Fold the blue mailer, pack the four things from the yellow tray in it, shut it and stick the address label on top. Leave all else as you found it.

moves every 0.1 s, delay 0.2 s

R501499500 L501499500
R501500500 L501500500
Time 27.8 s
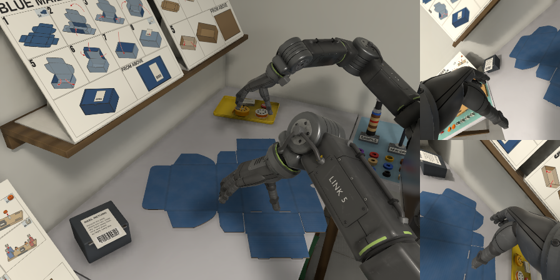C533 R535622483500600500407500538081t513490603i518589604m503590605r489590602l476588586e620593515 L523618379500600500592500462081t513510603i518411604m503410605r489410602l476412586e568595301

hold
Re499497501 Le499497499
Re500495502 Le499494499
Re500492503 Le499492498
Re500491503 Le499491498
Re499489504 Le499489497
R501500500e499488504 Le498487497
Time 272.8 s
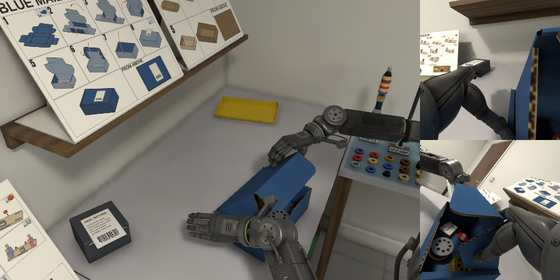C533 R556652451456585472422448464073t512496605i517583605m503581605r489576602l476577591e663628455 L507666409484574565597523497081t519532588i518389590m503389591r490389588l474395571e559662311

R506491493509501487500t500499500i500501500m500501500r500501500l500501500 Lt490498501
R509488491512502483500t500498500i500502500m500502500r500502500l500502499 Lt486498501
R510487490513502482500t500498500i501502500m500503500r500503500l500502499
R511487490513503481500 Lt485497502
R509487490512503481500t500501500 L500505500t484497501
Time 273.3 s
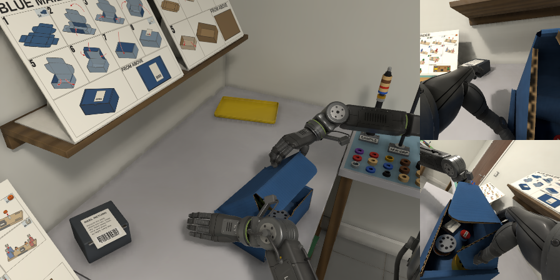C533 R558650450467592480416462461077t511494605i516586604m503582605r489577602l477578591e663621459 L508666409484574565597523498081t518532588i518389590m503389591r490389588l474395571e559662311

R506489491511503481500t500501500i502499501 Lt483497501
R501490492510504481500 Lt482497501
R498492493509505481500i502498501e472490509
R497492493508505481500e469488509 Lt482496501
R496493493508505481500e466485509 Lt481496501
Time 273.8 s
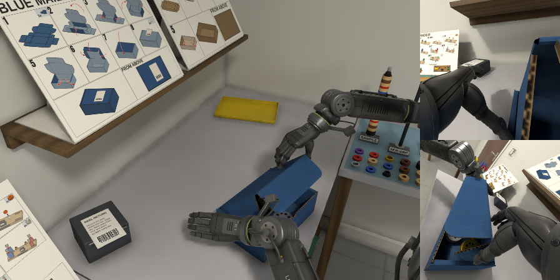C533 R562646447491600496408490462078t512495605i516587605m503584605r489579602l477577591e657615463 L508665410484574565597523498081t516532588i518389590m503389591r490389588l474395571e560662312

R496493492507506483500i502498501e470482509 Lt480496501
R497496490504512489500i503499501e481482507
R498499487501517496500e493485505 Lt480496501
R499501485500521501500 Lt479496501
R499503484499523504500i502500500
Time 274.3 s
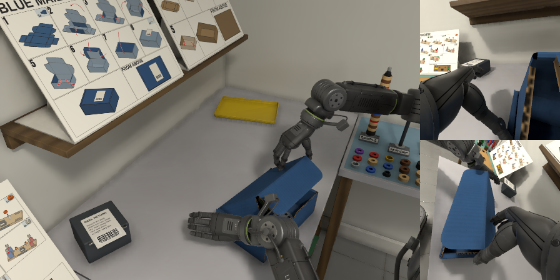C533 R561644445513599504405514472077t512494604i517585606m503584605r489579602l477578591e648609466 L508665410484574565597522498081t515532588i518389590m503389591r490389588l474395571e560662312

R498504483500522507500 Lt479495500
R497506482500522510500t504504502i500501499
R497506482500521512500t507506503i499502499 Lt481495500
R497505483500519512500t509510504i498503499 Lt483496501
R497504488500513509500t511514506
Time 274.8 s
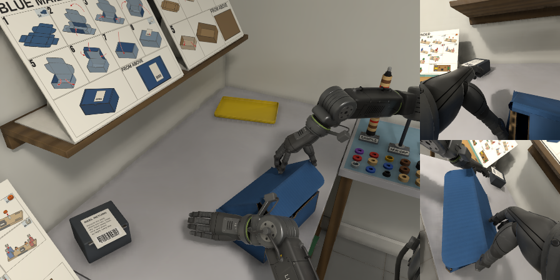C533 R561645439507600501400507501081t505486601i518582606m503584605r489579602l477578591e650611466 L508665410484574565598522498081t512531589i518389590m503389591r490389588l474395571e559662312

R498502493t505510503 Lt483496501
R498501497500503503500 Lt481495500
Lt482496500
Rt500503501 Lt483496500
Rt499502500 Lt485496501
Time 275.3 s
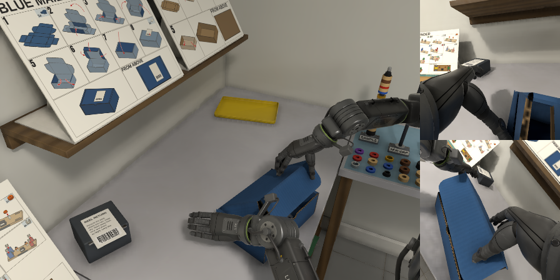C533 R560646436497600501401497515075t515497605i517584606m503584605r489579602l477578590e651614464 L508665410484574565598522498081t514532589i518389590m503389591r490389588l474395571e559662312

Rt498502500
R500502499501502503500t499497499i501498499m500495500r500496500l500498501
R501505497502505509500t499497499i501492499
R502507494504508514500t499497499i501491499m500495500
R503509492504510518500i500503500m500495500 Lt483496502
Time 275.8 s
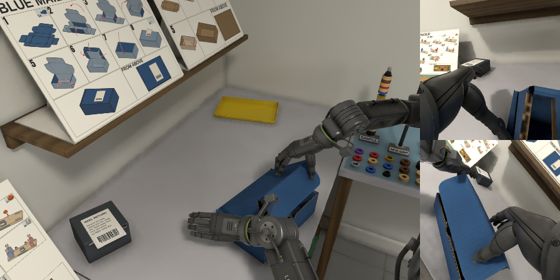C533 R560646435494600502402494517073t513495605i517581605m503580605r489576602l477577591e652614464 L508665410484574565597522498081t514532588i518389590m503389591r490389588l474395571e559662312

R503509491505511520500t500509502i500497501m500498500r500498500l500498501
R502510491505511520500t501512502 Lt483495502
R502509493504506519500t500510502i500493500
R502509497503497516500t500505501i500494500
R502508501503487514500i500494500r500499500
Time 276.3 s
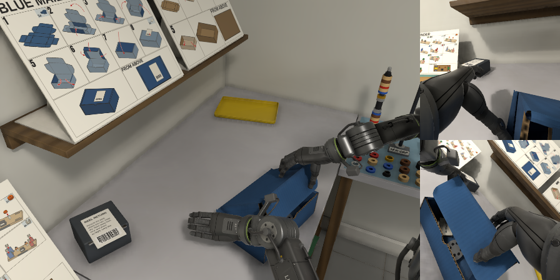C533 R560650433471595510409469529065t513500605i517578606m503577605r490574602l476575592e659622460 L508665410484574565597522498081t514532589i518389590m503389591r490389588l474395571e559662312

R502508504503481512500t500503500m500499500
R502506504502482509500
R502504503t498503500r500499500l500499500 Lt483495502
Rt496503500i501496500m500499500l500498500
Rr500498500 Lt482495502
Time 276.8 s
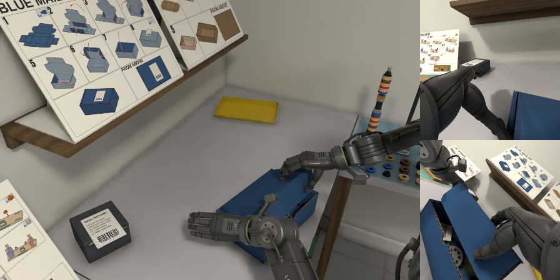C533 R560652433455589506412455512061t515502606i517575605m503576605r490573602l477574592e669619459 L508665410484574565597522498081t514532588i518389590m503389591r490389588l474395571e559662312

Ri501495501m500499500
Rt495502500
Ri501494500
R500504500501498503500 Lt482495501
R502509499501495507500t496502499 Lt481495501
R504514498501493509500
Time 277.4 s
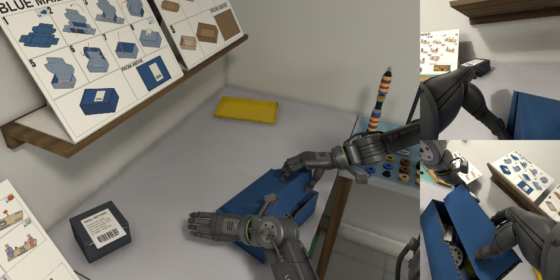C533 R561652434454589505412454510060t514502606i517575606m503575605r490571602l476573592e670618458 L508665409484574565597522498081t514531589i518389590m503389591r490389588l474395571e559662312

R505516497501492508500m500499500l500499500
R505516496501492504500t496503500i500494500m500498500r500498500l500498500
R505514496500494499500t496504500i500493500m500497500e503495501
R504511497500495497500t497504500r500498500l500498500
Ri501493500
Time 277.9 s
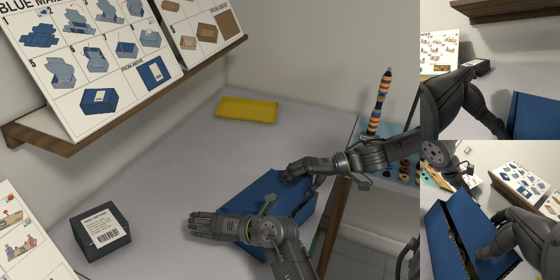C533 R562657433446584502416446503059t513503605i518575605m503574605r490570602l476571592e675620456 L508665410484574565597522498081t513531588i518389590m503389591r490389588l474395571e559662312

Rr500499500
Lt481494502
R500501499500500499500i500493500
Rt499503500
hold
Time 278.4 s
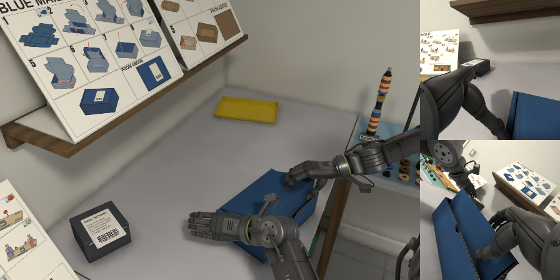C533 R563659432448585500415448500057t512504605i518574605m503572605r490568602l476569592e674618457 L508665410484574565598522498081t513531588i518389590m503389591r490389588l474395571e559662312

Ri500494501
hold
Ri500495500
R500501499500501496500t499501500i500497500 Lt481494502
R502503498500503490500t500499500i500500499
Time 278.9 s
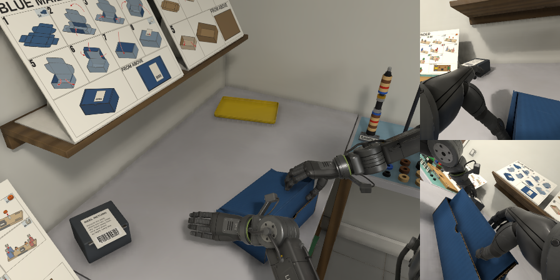C533 R563659432448586500414448501057t512504605i518574606m503572605r490568602l476569592e674618457 L508665410484574565598522498081t513531588i518389590m503389591r490389588l474395571e559662312

R503504496500504485500i500501500m500501500r500501500l500501500
R504505495500505482500t499498500i500501500m500502500r500502500l500502500
R504505495499504481500l500502500
R503505496499504481500t500501500r500502500
R502506496499503481500
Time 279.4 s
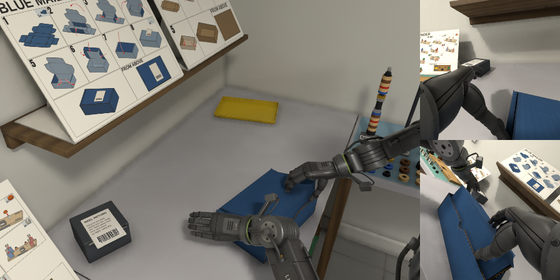C533 R565660431464593502407464506063t513502605i517578605m503576605r490570602l476571592e670616459 L508665410484574565598522498081t513531588i518389590m503389591r490389588l474395571e559662312

R501507496499503481500
R500511496498503479500i500498500m500497500
R500517495498504477500
R499516496498504481500m500496500
R499511497
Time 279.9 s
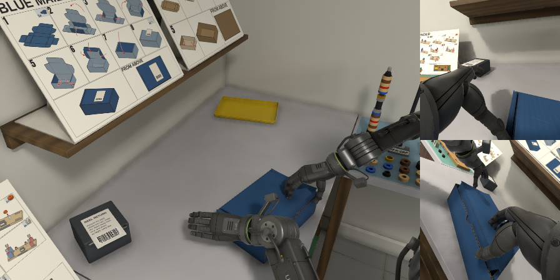C533 R566664430489599501401489511061t513503605i517576605m503576605r490571602l476572592e660616462 L508665410484574565598522498081t513531589i518389590m503389591r490389588l474395571e559662312

Ri500501500
R500503499500500497500
Rm501498501 Lt482494503
hold
R500502500t500499499i500498500m501497501r500503500l500502500 Lt486494504i500503502m500502501r500501501l501502502
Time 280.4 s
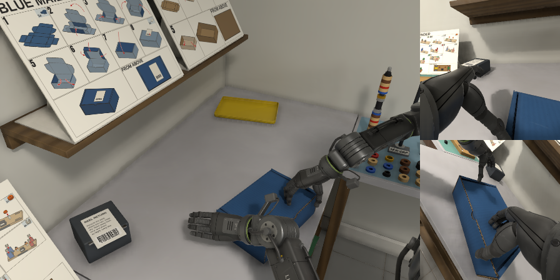C533 R566666429499600500401499513060t513503605i517577605m503575605r490571602l476572592e656617462 L508665410484574565598522498081t513531589i518389590m503389591r490389588l474395571e559662312

R501492507499498499500t500499500m500499501l501504500 L491495495499501507500t496492506i500508506m500507505r500507506l502506507
R503478517499494499500t500511500i500492500m500496500 L481479487499503509500t498488509i500513510m500512510r500512509l502510510
R501469530499488500500t501526497i500485499m500491499 L468469478499506515500t498488509i500512509m500512509r500513509l501511510
R499467539500481500500t502534493i500481498m500489498 L460467470499511520500i500513508m500512508r500513508l500511508e460482458
R495473547500475500500t500492500i500505501m500502501 L454473464499515524500t501496502i500514506m500514505r500512506l500509506e456474446
